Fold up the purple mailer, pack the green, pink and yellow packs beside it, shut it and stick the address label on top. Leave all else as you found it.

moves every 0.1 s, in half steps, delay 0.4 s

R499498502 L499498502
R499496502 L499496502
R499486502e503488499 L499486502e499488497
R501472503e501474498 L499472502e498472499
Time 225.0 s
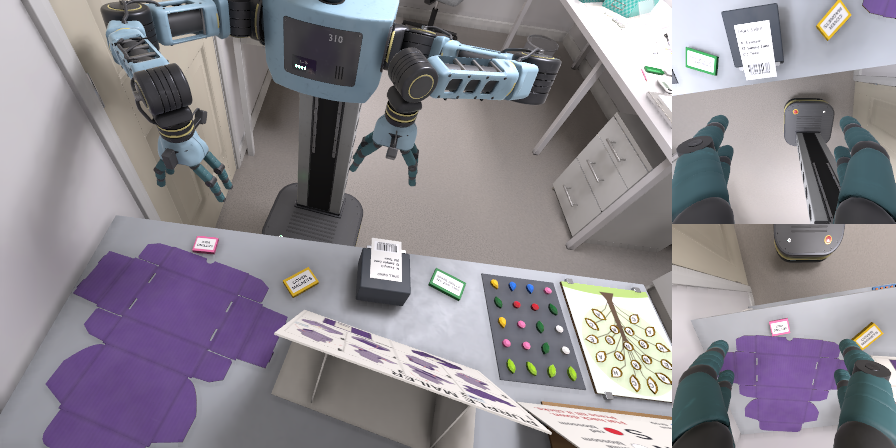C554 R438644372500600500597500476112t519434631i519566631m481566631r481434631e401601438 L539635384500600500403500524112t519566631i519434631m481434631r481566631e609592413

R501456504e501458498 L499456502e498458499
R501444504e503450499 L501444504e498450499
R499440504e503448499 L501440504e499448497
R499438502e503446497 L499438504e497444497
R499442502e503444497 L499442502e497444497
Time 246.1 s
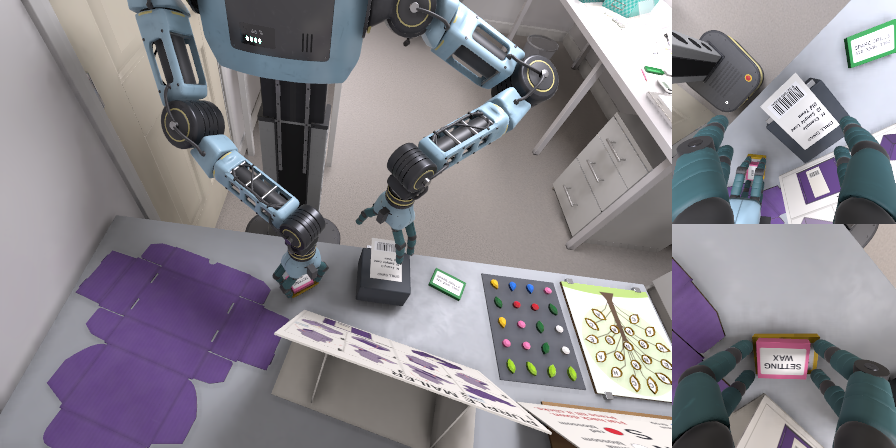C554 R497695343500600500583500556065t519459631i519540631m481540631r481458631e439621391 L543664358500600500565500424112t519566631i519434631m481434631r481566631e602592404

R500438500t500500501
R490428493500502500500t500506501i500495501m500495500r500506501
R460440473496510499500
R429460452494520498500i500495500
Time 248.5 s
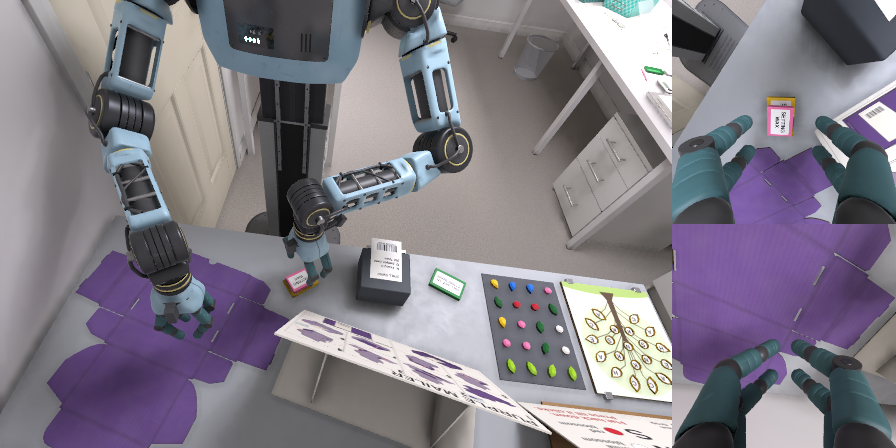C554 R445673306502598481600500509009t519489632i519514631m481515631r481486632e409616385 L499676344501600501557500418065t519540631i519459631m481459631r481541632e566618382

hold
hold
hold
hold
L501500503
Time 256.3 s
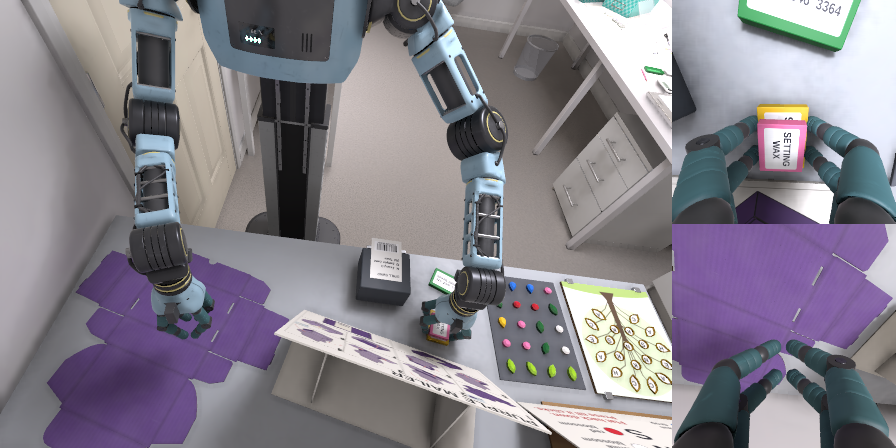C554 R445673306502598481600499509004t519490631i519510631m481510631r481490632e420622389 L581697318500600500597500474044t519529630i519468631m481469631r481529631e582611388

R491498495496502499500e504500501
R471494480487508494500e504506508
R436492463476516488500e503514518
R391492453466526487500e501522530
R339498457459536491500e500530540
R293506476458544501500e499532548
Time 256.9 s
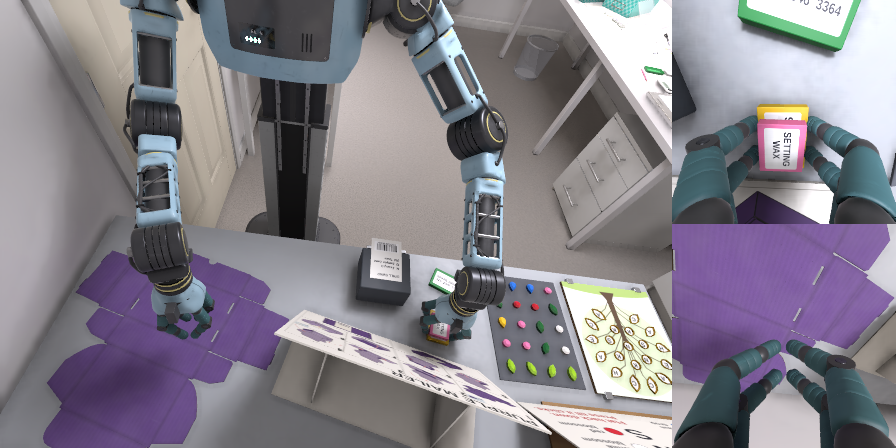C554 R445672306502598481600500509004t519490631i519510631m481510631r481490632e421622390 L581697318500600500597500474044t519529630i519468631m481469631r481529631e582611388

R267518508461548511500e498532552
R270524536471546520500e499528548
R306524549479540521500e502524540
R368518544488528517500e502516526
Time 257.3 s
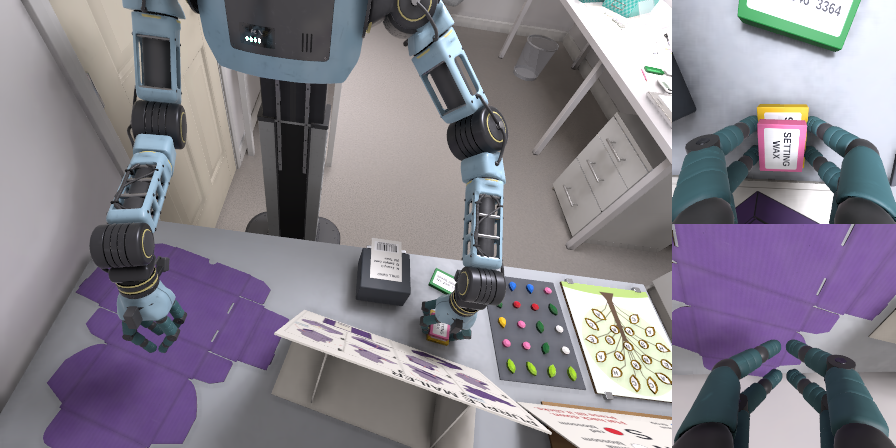C554 R430671298506593465600493496004t519490631i519510631m481510631r481490632e421626394 L581697318500600500597500474044t519529630i519468631m481469631r481529631e582611388

R432510529e502508513
hold
R492500504
hold
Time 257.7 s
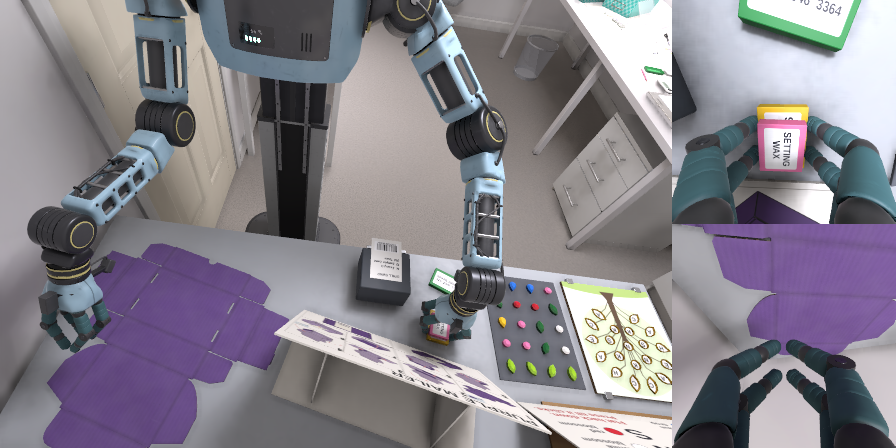C554 R392674300488585448596496472004t519490631i519510631m481510631r481490632e420631402 L581697318500600500597500474044t519529630i519468631m481469631r481529631e582611388

hold
Lt500488498m500521495r500482496
Lt500494499i500511498m500510498r500491498
Lt500501500i500499500m500499500r500501500
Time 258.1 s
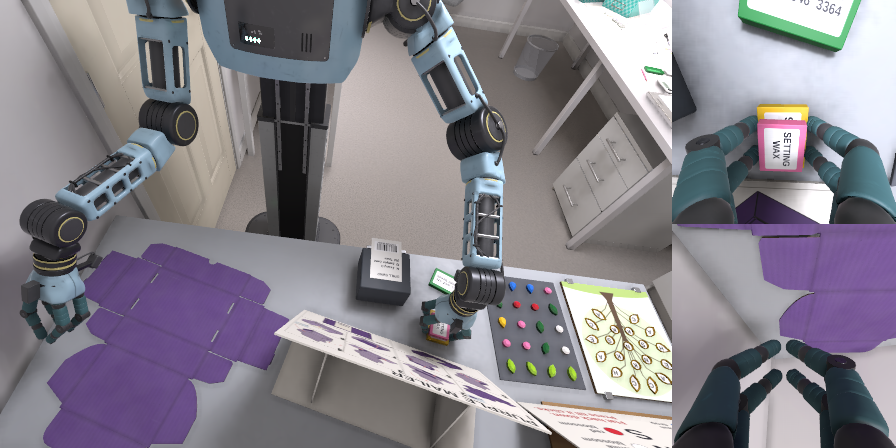C554 R384676303481583447594500466004t519490631i519510631m481510631r481490632e421632404 L581697318500600500597500474044t519529630i519468631m481469631r481529631e582611388

Lt500502500i500497500m500497500r500502500
Lt500504500i500495500m500496500r500504500
Lt500507500i500494500m500494500r500507500
Lm500494500
Li500498500m500497500
Lr500502500
L499488502m500501500
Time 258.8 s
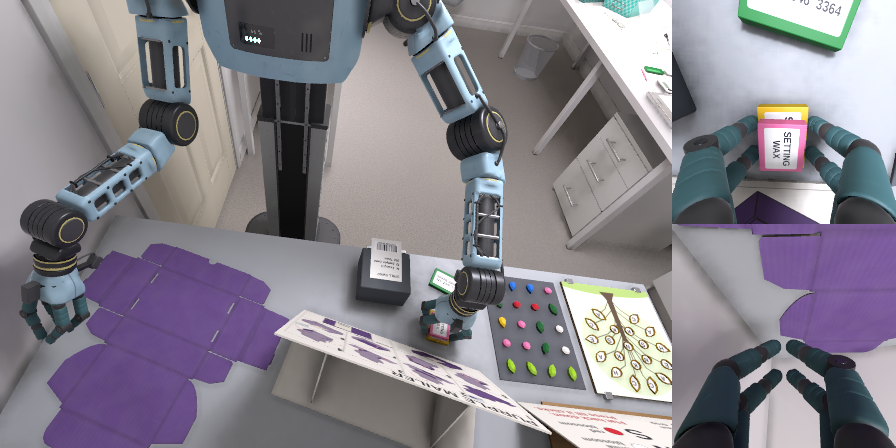C554 R384676303481583447594500466004t519490631i519510631m481510631r481490632e421632404 L581697318500600500597500474050t519531631i519466631m481466631r481532631e582611388

L499470504
L500444506
L499418508t500499500i500501500m500501500r500499500
L491402522497500501500t500488500i500512500m500512500r500488500
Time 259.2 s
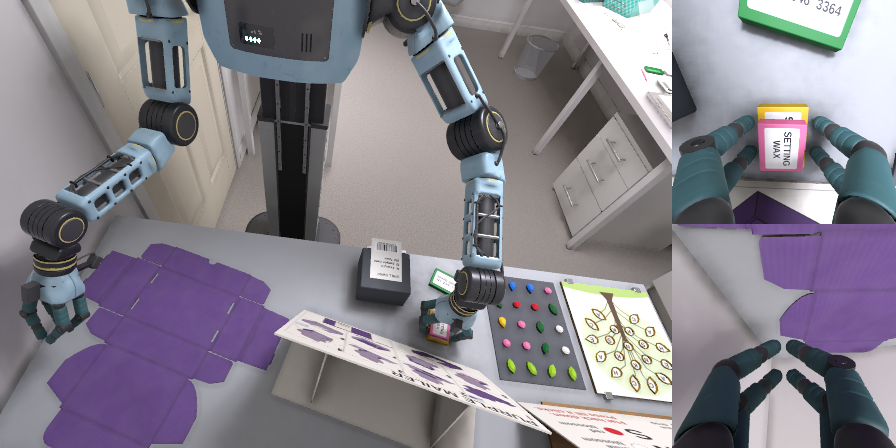C554 R384676303481583447594500466004t519490631i519510631m481510631r481490632e421632404 L581697318500600500597500474059t519537631i519462631m481462631r481537631e582611388

L476396543491500503500
L454404559488500505500t500488500i500512500m500512500r500488500
L434416561486500506500t500488500i500512500m500512500r500488500
L413438554485502508500t500489500i500512500m500512500r500488500
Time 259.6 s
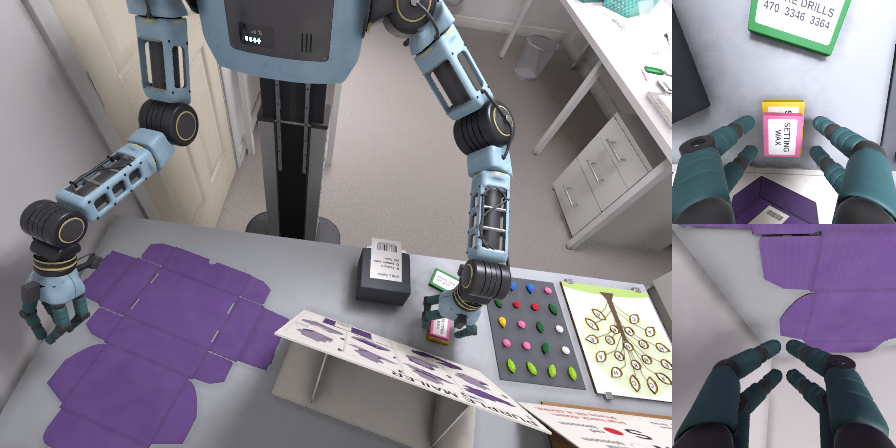C554 R384676303481583447594500466004t519490631i519510631m481510631r481490632e421632404 L581690318501600500597499474059t519537631i519462631m481462631r481537631e586608390

L394464544485502508500t500489500i500513500m500512500r500488500
L379482537483502507500t500498500i500504499m500504499r500496499
L370494532483502507500t500494498i500511497m500510497r500490497
L366498531483502507500t500499500i500503499m500503499r500497499
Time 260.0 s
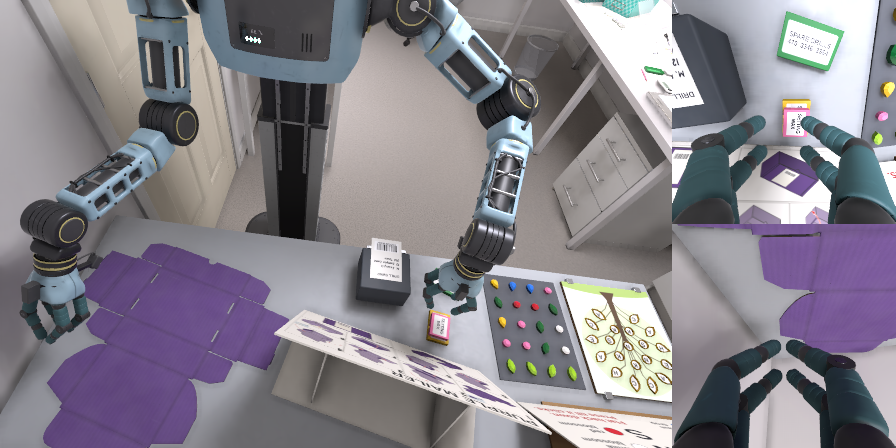C554 R384676303481583447594500466004t519490631i519510631m481510631r481490632e421632404 L575673326499600493597499474033t519524631i519475631m481475631r481525631e598599400

L365500528483504507500t500494498i500510497m500510497r500491497
L365498528483504507500t500499501i500500501m500500501r500500501
L368498527483504507500t500498499i500504499m500504499r500496499
L367500521483502507500t500502501i500497502m500497502r500503502
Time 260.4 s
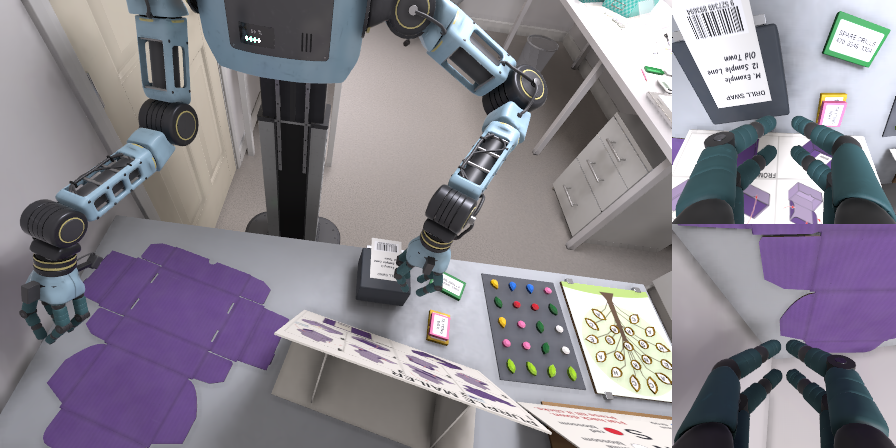C554 R384676303481583448594500466004t519490631i519510631m481510631r481490632e421632404 L556669332496598482596499473014t519515631i519485631m481485630r481515630e599598404

L368502513484502505500t500497499i500505499m500505499r500496499
L367506502484502505500t500502501i500498501m500497501r500503501
L368508494484504505500t500498500i500504499m500504499r500497499
L368508485486504506500t500502501i500496501m500496501r500503501
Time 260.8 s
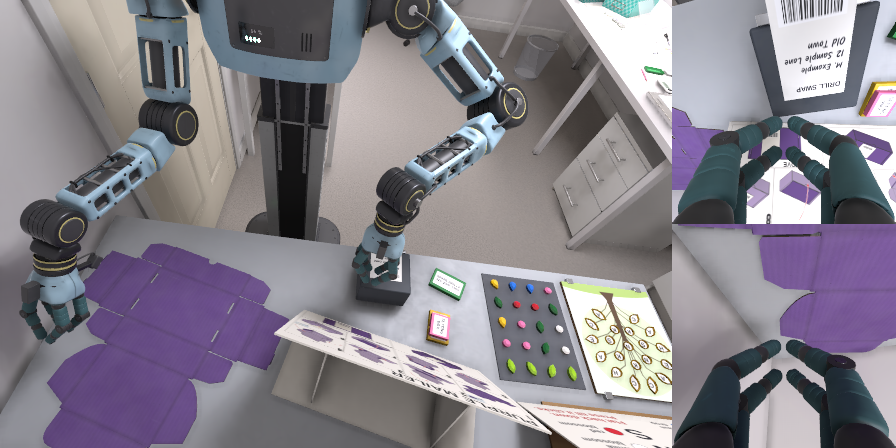C554 R384676303481583448594500466004t519490631i519510631m481510631r481490632e421632404 L533669336492596473596500471004t519511630i519490630m481490629r481510629e593607402

L367508483486504506500m500497501r500502501
L368508479486502506500
L371510478486502506500r500502501
L383510467486504504500
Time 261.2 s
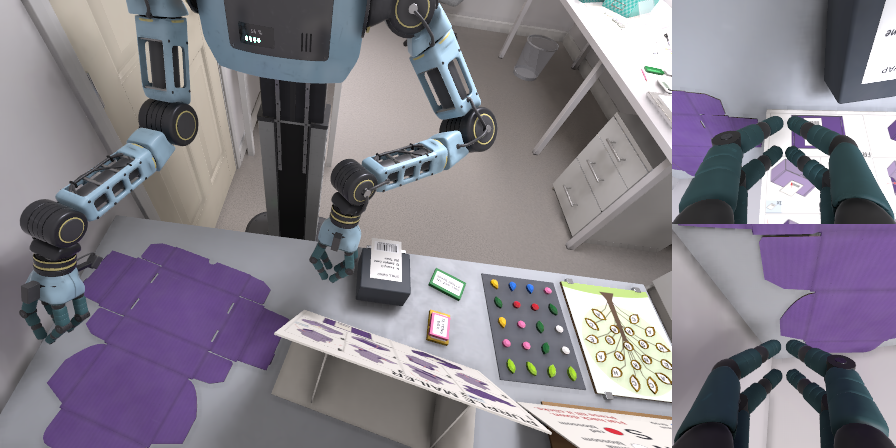C554 R384676303481583448594500466004t519490631i519510631m481510631r481490632e421632404 L510670336489593464595500470003t519511630i519491630m481491630r481510630e581619397

L401510449486504504500
L428510424489504503500
L452510401491502503500
L469508381492502504500
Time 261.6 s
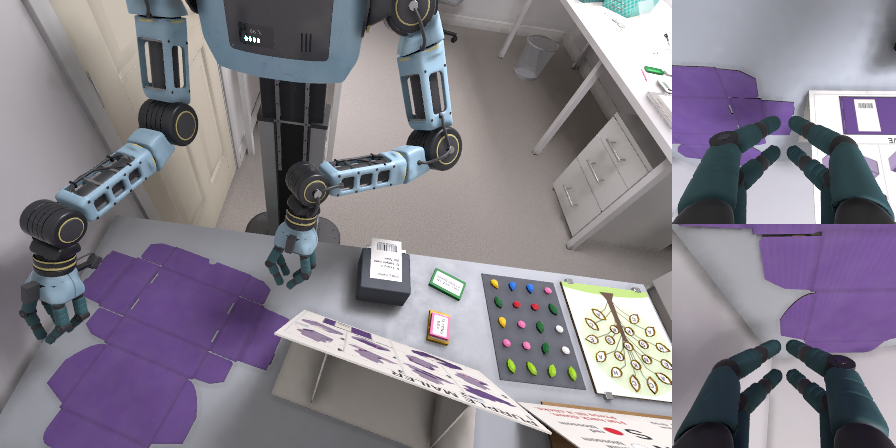C554 R384676303481583448594500466004t519490631i519510631m481510631r481490632e421632404 L487672332486589457595500469007t519512631i519489631m481488631r481511630e563626392

L480508372492502504500
L483508375
L486506384494500505500
L489504402494500505500
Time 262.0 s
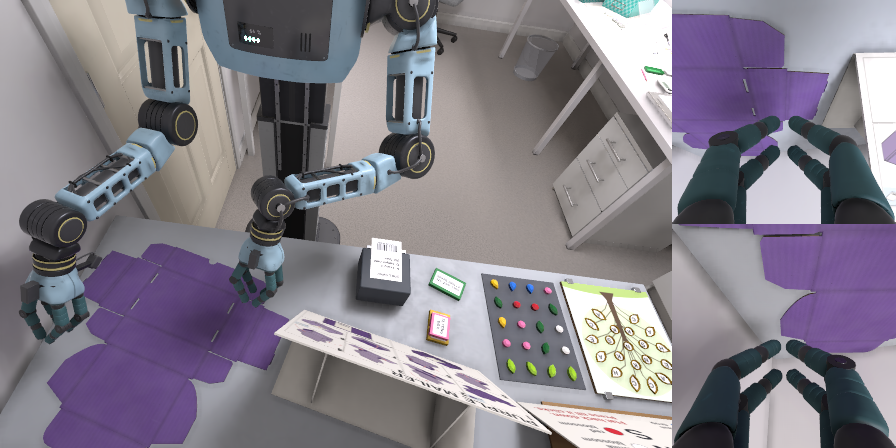C554 R383676303481583447594500466004t519490631i519510631m481510631r481490632e421632404 L472674321484586452594499467008t519512631i519488631m481488631r481512631e548626385

L493504424495500503500
L499502449
L502500475
L505500491497500501500
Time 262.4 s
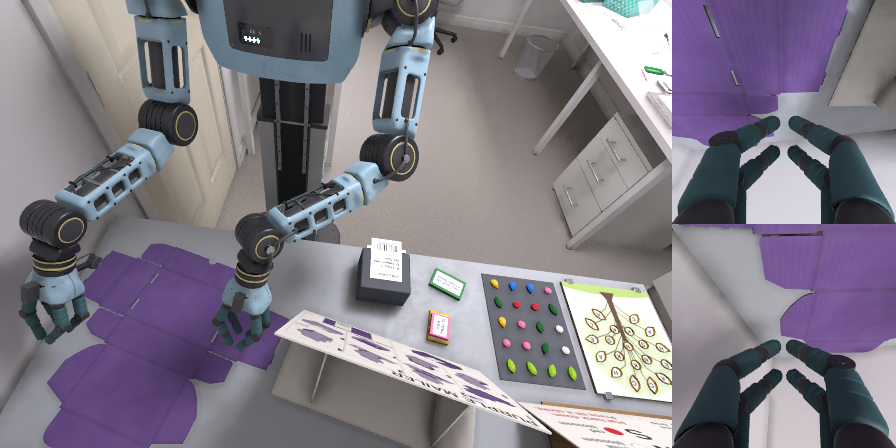C554 R383676303481583447594500466004t519490631i519510631m481510631r481490632e421632404 L468675299482584449594499466008t519512631i519488631m481488631r481512631e536620376

hold
hold
R501498503
hold
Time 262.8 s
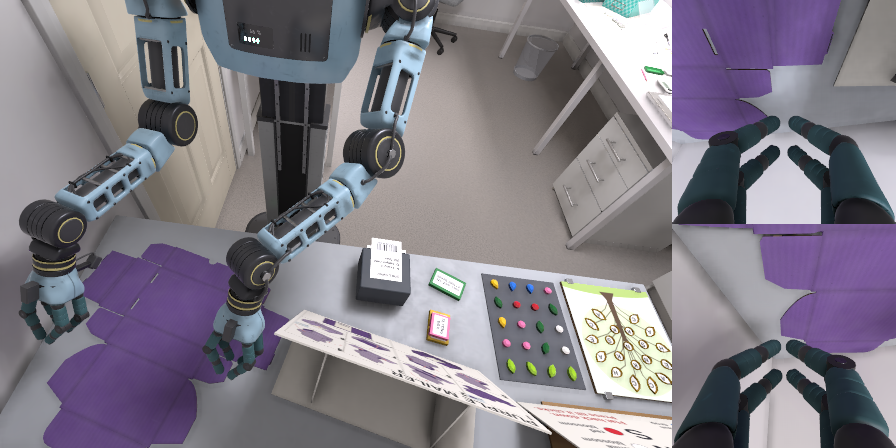C554 R383676303481583447594500466004t519490631i519510631m481510631r481490632e421632404 L467676289481583448594500466008t519512631i519488631m481488631r481512631e528614372

hold
hold
L504498501
hold
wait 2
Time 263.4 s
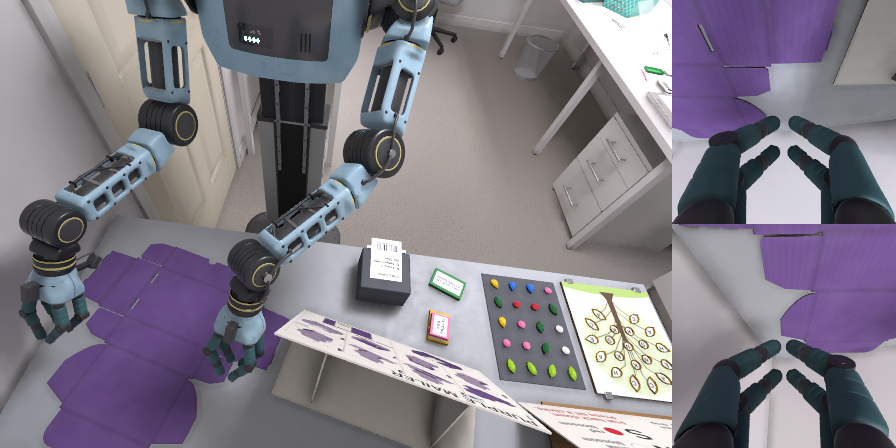C554 R383676303481583447594500466004t519490631i519510631m481510631r481490632e421632404 L467676288481583447594500466008t519512631i519488631m481488631r481512631e529614372

R501500503
R501510503e499510496 L501510503e497508497
R501526503e499526496 L501526503e497524497
R501544503e499542496 L501546503e496540499
R502556501e499550497 L501556503e494548500
R502558501e499552497 L501558503e494550500
R501550503e499552497 L501548503e498550499
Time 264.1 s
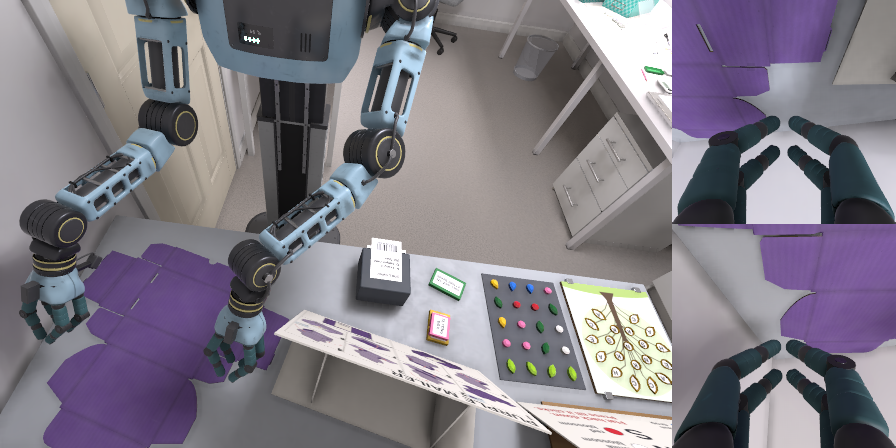C554 R383676303481583447594500466004t519490631i519510631m481510631r481490632e421632404 L467676288481583447594500466008t519512631i519488631m481488631r481512631e529614372

R501532503e499542497 L501532503e501542498
L503514503
hold
hold
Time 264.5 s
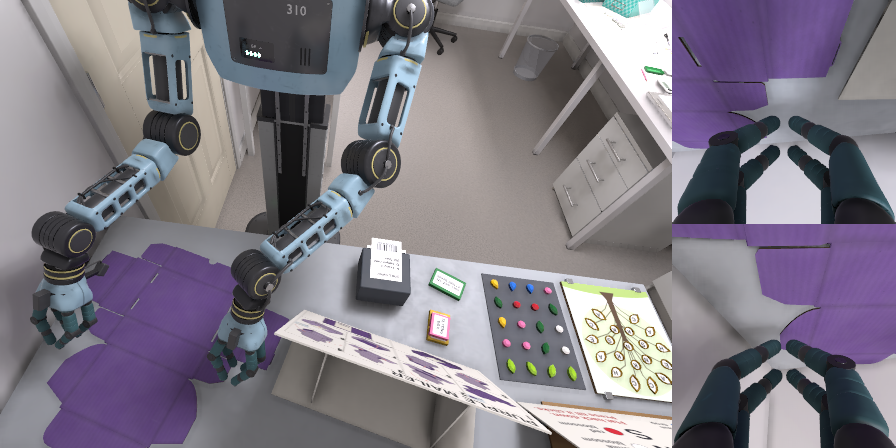C554 R383685303481583448594500466004t519490631i519510631m481510631r481490632e421640404 L467685288481583447594500466008t519512631i519488631m481488631r481512631e528622372

hold
R493514502 L500514506
R489528503 L500528506
R489532503 L502532507
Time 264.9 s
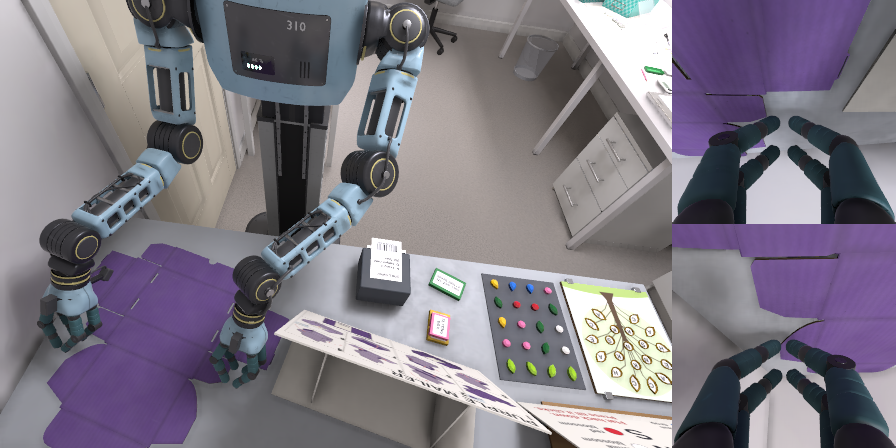C554 R383690303481583447594500466004t519490631i519510631m481510631r481490632e421646404 L467690288481583447594500466008t519512631i519488631m481488631r481512631e529628372

R495524503 L503524505
R499512504
hold
L501502503
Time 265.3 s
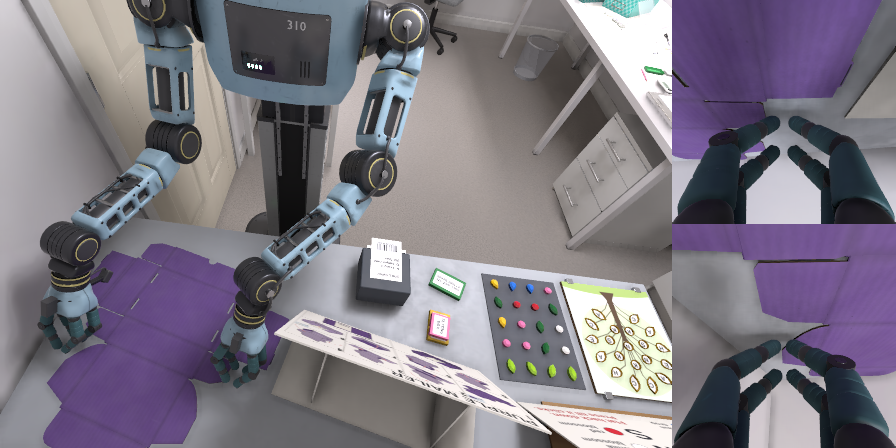C554 R382692303481583447594500466004t519490631i519510631m481510631r481490632e420645404 L467693288481583447594500466008t519512631i519488631m481488631r481512631e528628373

hold
Li500499501
Lt500500501
hold
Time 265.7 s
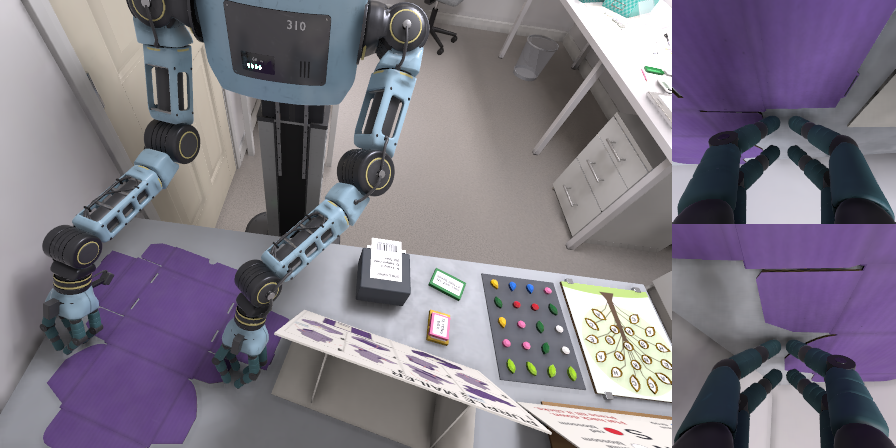C554 R382695303481583447594500466004t519490631i519510631m481510631r481490632e419645404 L467695289481583447594500466008t518512631i519488631m481488631r481512631e527628373

hold
R503498499
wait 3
R502502501 L501506503
R501504503 L501508503i500498501
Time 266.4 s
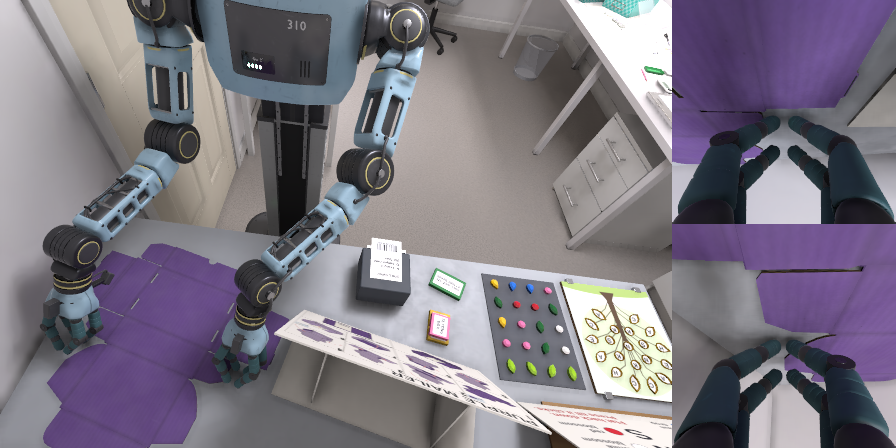C554 R382695303481583447594500466004t519490631i519510631m481510631r481490632e419645404 L467695289481583447594500466007t518512631i519488631m481488631r481512631e527628373

R501504503 Lt501500500
hold
L502508501
hold
Rt500501501
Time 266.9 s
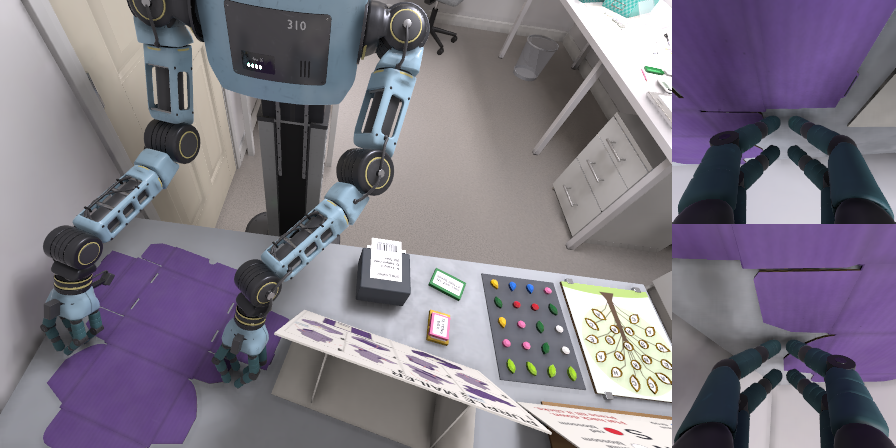C554 R382695303481583447594500466004t519490631i519510631m481510631r481490632e419645404 L467695289481583447594500466007t518512631i519489631m481488631r481512631e527628373

Li500497501
R506502502i500501500 L505506506
R515502505 L510504514
R524502516500498500500 L517502526
R530502531 L520502542t501500500
R531502548 L525502558502498501500
R530502564500498500500 L528502576
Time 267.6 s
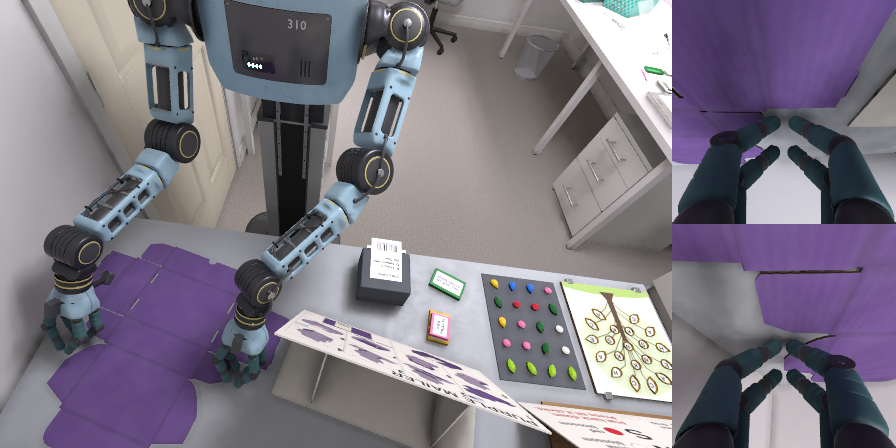C554 R382695304481583447594500466003t519490631i519510631m481510631r481490632e419645404 L467695289481583447594500466007t518512631i519489631m481488631r481512631e526628373

R529502572500496500500e532520565 L532504586500496500500
R529502574500494500500t500499500 L532504592500494500500t500501500
R528502570500492500500 L532502592500492500500
R527502567500492500500i500500501 L532502592501490498500
